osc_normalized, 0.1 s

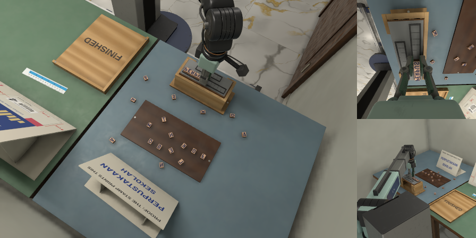R 515 -564 108, 0 0 -100, -1 -100 0, 15. Camera 603 -978 743, -13 36 -92, 86 50 7

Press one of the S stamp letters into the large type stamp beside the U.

[0.000, 0.000, -0.003, 0.000, 0.000, 0.000, 1.00]
